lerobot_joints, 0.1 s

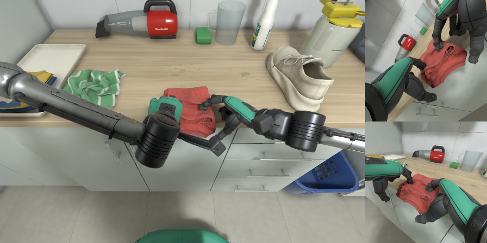R joints 60 73 -81 133 23 -23 87, 422 -74 904, 7 61 -79, 94 21 25, 82, tips 15 -2 124, 24 95 125, 7 96 125, -10 40 66, -22 39 59. L joints 103 30 -116 132 28 -89 101, 419 36 900, 27 16 -95, -95 17 -25, 81, tips 15 1 124, 23 -95 126, 6 -95 125, -10 -40 66, -21 -39 59. Torso joints 247. Base. Head 0 46. Camera 131 0 1291, 60 0 -80, 0 -100 0
{"right_j1.pos": 59.8, "right_j2.pos": 73.3, "right_j3.pos": -80.6, "right_j4.pos": 132.7, "right_j5.pos": 23.4, "right_j6.pos": -22.8, "right_j7.pos": 86.6, "right_grip.pos": 86, "right_thumb_x.pos": 14.8, "right_thumb_y.pos": -1.9, "right_thumb_z.pos": 124.4, "right_index_x.pos": 23.6, "right_index_y.pos": 95.2, "right_index_z.pos": 125.2, "right_middle_x.pos": 6.7, "right_middle_y.pos": 95.6, "right_middle_z.pos": 125.3, "right_ring_x.pos": -9.6, "right_ring_y.pos": 40.3, "right_ring_z.pos": 66.4, "right_little_x.pos": -21.5, "right_little_y.pos": 38.6, "right_little_z.pos": 59.3, "left_j1.pos": 103.4, "left_j2.pos": 29.5, "left_j3.pos": -115.9, "left_j4.pos": 132.4, "left_j5.pos": 28.4, "left_j6.pos": -89.0, "left_j7.pos": 101.1, "left_grip.pos": 85, "left_thumb_x.pos": 15.1, "left_thumb_y.pos": 1.1, "left_thumb_z.pos": 124.1, "left_index_x.pos": 23.3, "left_index_y.pos": -94.9, "left_index_z.pos": 125.8, "left_middle_x.pos": 6.3, "left_middle_y.pos": -95.3, "left_middle_z.pos": 125.3, "left_ring_x.pos": -9.5, "left_ring_y.pos": -39.9, "left_ring_z.pos": 66.0, "left_little_x.pos": -21.0, "left_little_y.pos": -39.1, "left_little_z.pos": 59.3, "t1.pos": 247.3, "forward.pos": 0.0, "left.pos": 0.0, "turn_left.pos": 0.0, "pan.pos": 0.1, "tilt.pos": 45.9}

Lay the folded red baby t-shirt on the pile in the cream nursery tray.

{"right_j1.pos": 59.5, "right_j2.pos": 72.8, "right_j3.pos": -80.9, "right_j4.pos": 131.9, "right_j5.pos": 23.4, "right_j6.pos": -22.4, "right_j7.pos": 86.4, "right_grip.pos": 88, "right_thumb_x.pos": 14.8, "right_thumb_y.pos": -2.9, "right_thumb_z.pos": 124.4, "right_index_x.pos": 23.6, "right_index_y.pos": 96.2, "right_index_z.pos": 125.2, "right_middle_x.pos": 6.7, "right_middle_y.pos": 96.6, "right_middle_z.pos": 125.3, "right_ring_x.pos": -9.6, "right_ring_y.pos": 40.4, "right_ring_z.pos": 66.6, "right_little_x.pos": -20.9, "right_little_y.pos": 39.2, "right_little_z.pos": 59.0, "left_j1.pos": 102.6, "left_j2.pos": 29.5, "left_j3.pos": -116.0, "left_j4.pos": 131.7, "left_j5.pos": 28.2, "left_j6.pos": -88.5, "left_j7.pos": 100.9, "left_grip.pos": 86, "left_thumb_x.pos": 15.1, "left_thumb_y.pos": 2.1, "left_thumb_z.pos": 124.1, "left_index_x.pos": 23.4, "left_index_y.pos": -95.3, "left_index_z.pos": 125.8, "left_middle_x.pos": 6.4, "left_middle_y.pos": -95.1, "left_middle_z.pos": 125.3, "left_ring_x.pos": -9.5, "left_ring_y.pos": -39.9, "left_ring_z.pos": 66.0, "left_little_x.pos": -21.4, "left_little_y.pos": -39.0, "left_little_z.pos": 59.0, "t1.pos": 248.1, "forward.pos": 0.1, "left.pos": 0.0, "turn_left.pos": 0.0, "pan.pos": 0.1, "tilt.pos": 45.9}
